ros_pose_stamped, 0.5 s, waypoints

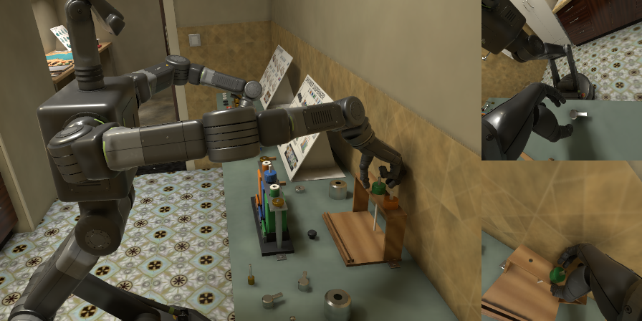R 699 -150 981, 0 0 -100, 100 0 0, 43, tips 15 18 125, 24 76 125, 6 76 125, -10 40 66, -22 39 60. L 362 410 878, 0 0 -100, 82 57 0, 46, tips 15 -17 124, 24 -77 126, 6 -77 125, -10 -40 66, -21 -39 60. Base. Camera 315 -964 1470, 5 90 -43, 99 -8 -7
right_pose: {position: {x: 0.6986, y: -0.1498, z: 0.9806}, orientation: {x: 0.709, y: 0.706, z: -0.002, w: 0.000}}
right_gripper: {position: 0.0433}
right_thumb: {thumb_x: 0.0152, thumb_y: 0.0177, thumb_z: 0.1247}
right_index: {index_x: 0.0238, index_y: 0.0761, index_z: 0.1252}
right_middle: {middle_x: 0.0061, middle_y: 0.0758, middle_z: 0.1252}
right_ring: {ring_x: -0.0100, ring_y: 0.0400, ring_z: 0.0658}
right_little: {little_x: -0.0216, little_y: 0.0390, little_z: 0.0596}
left_pose: {position: {x: 0.3617, y: 0.4097, z: 0.8776}, orientation: {x: -0.464, y: -0.886, z: 0.000, w: 0.000}}
left_gripper: {position: 0.0458}
left_thumb: {thumb_x: 0.0152, thumb_y: -0.0166, thumb_z: 0.1244}
left_index: {index_x: 0.0235, index_y: -0.0773, index_z: 0.1257}
left_middle: {middle_x: 0.0065, middle_y: -0.0774, middle_z: 0.1254}
left_ring: {ring_x: -0.0101, ring_y: -0.0401, ring_z: 0.0658}
left_little: {little_x: -0.0212, little_y: -0.0393, little_z: 0.0597}
base: {forward: 0.0000, left: 0.0000, turn_left: 0.000}

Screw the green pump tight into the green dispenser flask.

right_pose: {position: {x: 0.6982, y: -0.1500, z: 0.9724}, orientation: {x: 0.709, y: 0.706, z: -0.001, w: 0.000}}
right_gripper: {position: 0.0317}
right_thumb: {thumb_x: 0.0152, thumb_y: 0.0267, thumb_z: 0.1247}
right_index: {index_x: 0.0238, index_y: 0.0681, index_z: 0.1252}
right_middle: {middle_x: 0.0061, middle_y: 0.0677, middle_z: 0.1251}
right_ring: {ring_x: -0.0101, ring_y: 0.0399, ring_z: 0.0658}
right_little: {little_x: -0.0214, little_y: 0.0389, little_z: 0.0596}
left_pose: {position: {x: 0.3618, y: 0.4095, z: 0.8777}, orientation: {x: -0.464, y: -0.886, z: 0.000, w: 0.000}}
left_gripper: {position: 0.0464}
left_thumb: {thumb_x: 0.0153, thumb_y: -0.0158, thumb_z: 0.1246}
left_middle: {middle_x: 0.0065, middle_y: -0.0772, middle_z: 0.1254}
left_ring: {ring_x: -0.0102, ring_y: -0.0405, ring_z: 0.0658}
left_little: {little_x: -0.0216, little_y: -0.0394, little_z: 0.0591}
base: {forward: 0.0002, left: 0.0002, turn_left: 0.000}
